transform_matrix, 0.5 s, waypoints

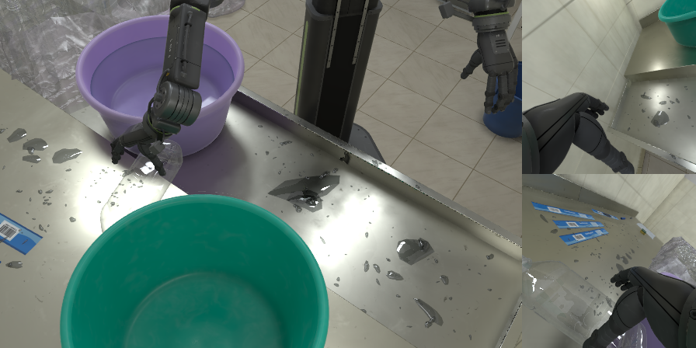R 448 -682 99, 11 -2 -99, -57 -82 -4, 81, tips 13 -13 102, 17 93 102, 3 95 103, -11 94 100, -24 92 83. L 568 -28 279, 0 0 -100, -100 0 0, 81, tips 13 10 103, 18 -89 104, 3 -90 105, -11 -90 102, -24 -88 86. Camera 1198 -660 951, -61 20 -77, 26 96 4
right matrix: 0.815 -0.569 0.110 0.448 -0.571 -0.821 -0.022 -0.682 0.103 -0.045 -0.994 0.099; gripper: 0.081; thumb: 0.013 -0.013 0.102; index: 0.017 0.093 0.102; middle: 0.003 0.095 0.103; ring: -0.011 0.094 0.100; little: -0.024 0.092 0.083
left matrix: 0.000 -1.000 -0.002 0.568 -1.000 0.000 0.002 -0.028 -0.002 0.002 -1.000 0.279; gripper: 0.081; thumb: 0.013 0.010 0.103; index: 0.018 -0.089 0.104; middle: 0.003 -0.090 0.105; ring: -0.011 -0.090 0.102; little: -0.024 -0.088 0.086

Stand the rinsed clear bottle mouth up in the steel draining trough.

right matrix: 0.822 -0.561 0.100 0.455 -0.557 -0.828 -0.065 -0.685 0.119 -0.002 -0.993 0.056; thumb: 0.013 -0.008 0.104; index: 0.017 0.089 0.104; middle: 0.003 0.089 0.105; ring: -0.010 0.085 0.102; little: -0.024 0.085 0.087
left matrix: 0.000 -1.000 -0.001 0.568 -1.000 0.000 0.001 -0.028 -0.001 0.001 -1.000 0.279
